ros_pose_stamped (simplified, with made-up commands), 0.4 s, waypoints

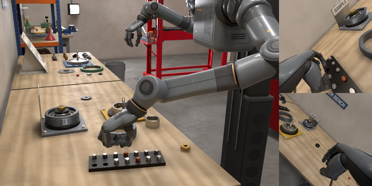R 356 -467 267, 0 -1 -100, 95 33 0, 17, tips 17 30 124, 25 63 125, 6 63 125, -13 40 67. L 524 364 63, 0 -1 -100, -100 6 0, 9, tips 17 -28 108, 26 -64 109, 6 -44 75, -13 -40 67. Camera 574 1158 492, -15 -94 -30, -99 15 0
right_pose: {position: {x: 0.3563, y: -0.4668, z: 0.2670}, orientation: {x: 0.581, y: 0.814, z: -0.002, w: 0.003}}
right_gripper: {position: 0.0166}
right_thumb: {thumb_x: 0.0168, thumb_y: 0.0299, thumb_z: 0.1236}
right_index: {index_x: 0.0250, index_y: 0.0635, index_z: 0.1248}
right_middle: {middle_x: 0.0056, middle_y: 0.0626, middle_z: 0.1250}
right_ring: {ring_x: -0.0131, ring_y: 0.0404, ring_z: 0.0668}
left_pose: {position: {x: 0.5238, y: 0.3637, z: 0.0629}, orientation: {x: 0.686, y: -0.727, z: 0.003, w: 0.003}}
left_gripper: {position: 0.0095}
left_thumb: {thumb_x: 0.0169, thumb_y: -0.0279, thumb_z: 0.1076}
left_index: {index_x: 0.0255, index_y: -0.0643, index_z: 0.1087}
left_middle: {middle_x: 0.0056, middle_y: -0.0435, middle_z: 0.0746}
left_ring: {ring_x: -0.0131, ring_y: -0.0401, ring_z: 0.0667}

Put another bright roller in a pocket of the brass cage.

right_pose: {position: {x: 0.3565, y: -0.4672, z: 0.2667}, orientation: {x: 0.581, y: 0.814, z: -0.002, w: 0.003}}
right_thumb: {thumb_x: 0.0175, thumb_y: 0.0302, thumb_z: 0.1236}
right_index: {index_x: 0.0247, index_y: 0.0631, index_z: 0.1248}
right_ring: {ring_x: -0.0133, ring_y: 0.0404, ring_z: 0.0669}
left_pose: {position: {x: 0.5271, y: 0.3775, z: 0.0425}, orientation: {x: 0.685, y: -0.728, z: 0.005, w: 0.002}}
left_gripper: {position: 0.0096}
left_thumb: {thumb_x: 0.0168, thumb_y: -0.0278, thumb_z: 0.1076}
left_index: {index_x: 0.0254, index_y: -0.0644, index_z: 0.1086}
left_middle: {middle_x: 0.0056, middle_y: -0.0435, middle_z: 0.0747}
left_ring: {ring_x: -0.0131, ring_y: -0.0401, ring_z: 0.0668}
